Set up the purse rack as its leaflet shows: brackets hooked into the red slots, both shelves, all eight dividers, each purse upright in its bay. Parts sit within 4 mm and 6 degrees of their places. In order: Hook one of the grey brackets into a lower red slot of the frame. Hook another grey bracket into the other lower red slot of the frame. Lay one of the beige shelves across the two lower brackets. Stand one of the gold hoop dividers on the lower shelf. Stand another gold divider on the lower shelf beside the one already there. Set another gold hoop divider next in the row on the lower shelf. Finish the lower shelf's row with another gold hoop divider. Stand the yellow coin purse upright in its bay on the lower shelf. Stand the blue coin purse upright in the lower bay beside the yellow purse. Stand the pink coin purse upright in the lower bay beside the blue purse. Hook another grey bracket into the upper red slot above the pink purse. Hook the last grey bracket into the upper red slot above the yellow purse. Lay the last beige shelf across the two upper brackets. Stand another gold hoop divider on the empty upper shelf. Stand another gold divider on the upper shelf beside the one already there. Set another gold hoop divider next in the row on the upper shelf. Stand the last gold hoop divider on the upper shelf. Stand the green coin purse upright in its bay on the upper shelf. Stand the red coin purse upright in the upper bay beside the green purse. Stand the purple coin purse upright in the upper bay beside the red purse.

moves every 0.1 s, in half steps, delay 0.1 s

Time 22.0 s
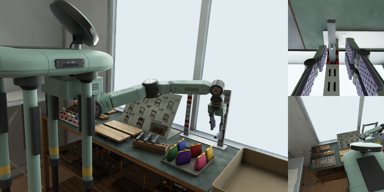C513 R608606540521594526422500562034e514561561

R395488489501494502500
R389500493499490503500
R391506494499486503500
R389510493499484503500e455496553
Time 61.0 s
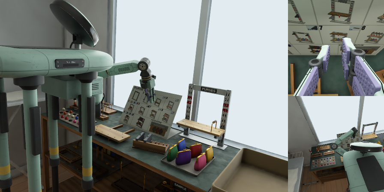C513 R515588605523593527578499438021e416558608

R410512570
R411512569
R412514571
R414514570
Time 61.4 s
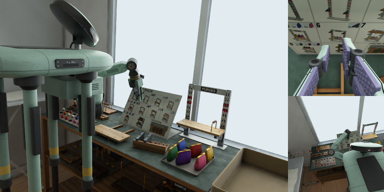C513 R498590617522594527578499437021e397566604

R419516569
R416518573e449536473
R417518575e455538474
R421518573
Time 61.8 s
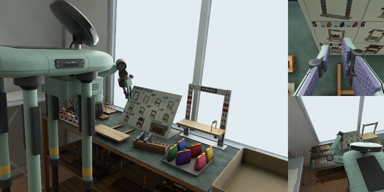C513 R477594635522594527578499438021e384574598

R422520574
R424522578501498502500
R423524581
R427526583
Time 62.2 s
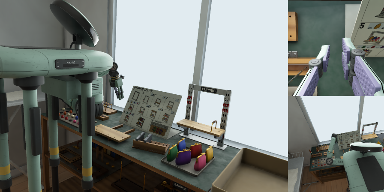C513 R460598650522594527578499438021e376581593

R433528584
R438532588
R444534591
R453536590
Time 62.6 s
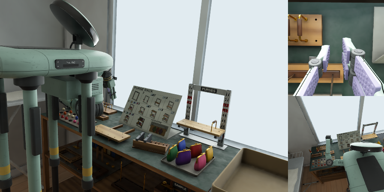C513 R444605669522594526578499438021e375584592

R462536584
R475532571
R487524554
R497514533
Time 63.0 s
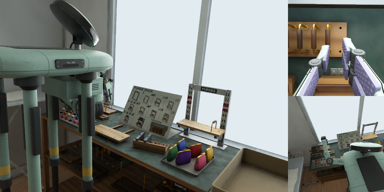C513 R436611684522594526578499438021e380585596

R501506513
R500500504
hold
hold
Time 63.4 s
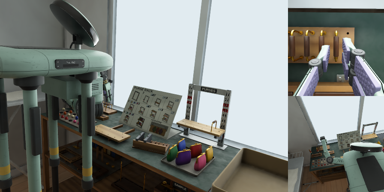C513 R435614690521594527578500438021e382586598

hold
hold
R501508502498500501500
R505520504
R506534506
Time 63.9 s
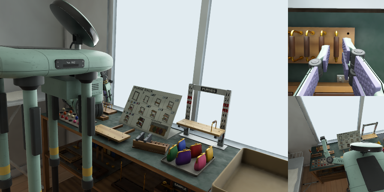C513 R435615691521594527579500438021e383586598

R506544506
R504546502
R503542501500498500500
R500530500
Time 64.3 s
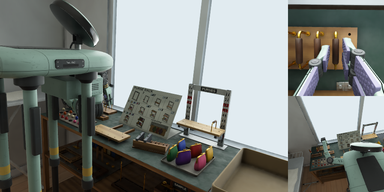C513 R436623692521594526579500438021e383590598

R500518500e502520499
R500510500e503514501
Re499502498
hold
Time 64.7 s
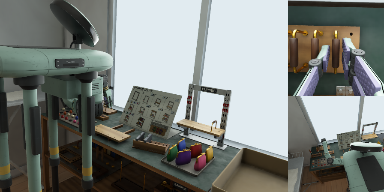C513 R436628692521594527579500439021e383593598

R499498498500500500479
hold
hold
hold
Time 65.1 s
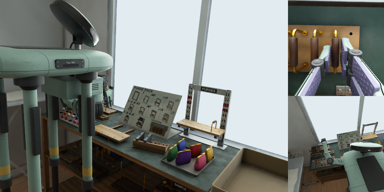C513 R436628691521594527579500439012e383593598

hold
hold
hold
hold
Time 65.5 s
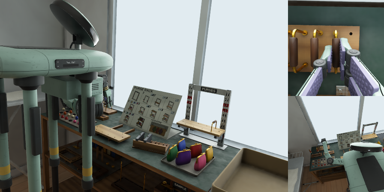C513 R436628691521594527579500439010e383593598

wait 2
R498496501
R498492501
R500482500
R500470500
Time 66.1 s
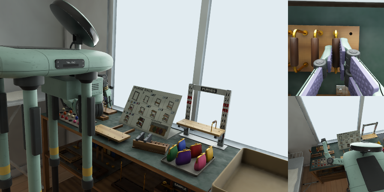C513 R436627691521594526579499439010e383593598

R501456494
R504446483
R508436464
R512428445
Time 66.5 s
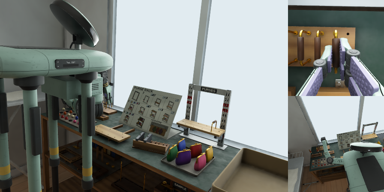C513 R436619690521594527579500439010e382588598

R523432428
R534438416
R543448412
R548454409e489490490
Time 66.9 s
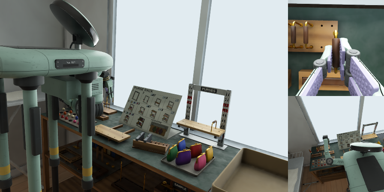C513 R441604676521594528579501439010e377582593

R553460409497502499500e494490494
R556464409
R560468409e498460494
R563470409e499446491
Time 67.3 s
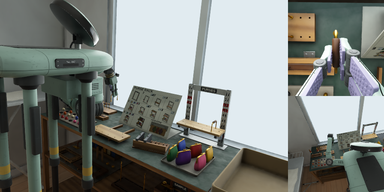C513 R452595656521594527579501439010e375579592

R564474411e508450497
R568476413e517466508
R571478414
R574480412
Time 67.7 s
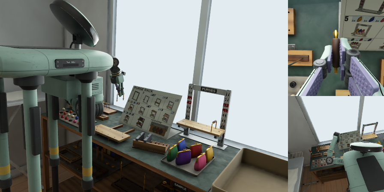C513 R466589638521594527579500439010e377569591

R575482413
R574482416
R577484417
R578488421
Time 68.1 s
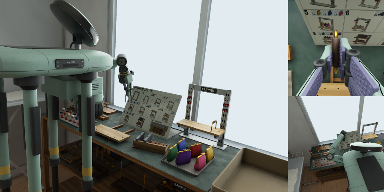C513 R482585619520594527579500438010e385560595

R582488421e579466530
R581490423e586472530
R583492425e588464522
R585494426e593456511
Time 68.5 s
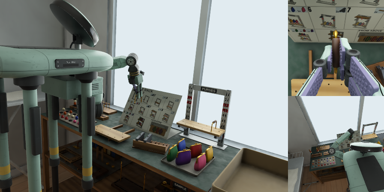C513 R497583604520594527579500438010e401552601

R588496429e600468511
R587498432e615494519
R589500435e622504516
R594504435e619492499
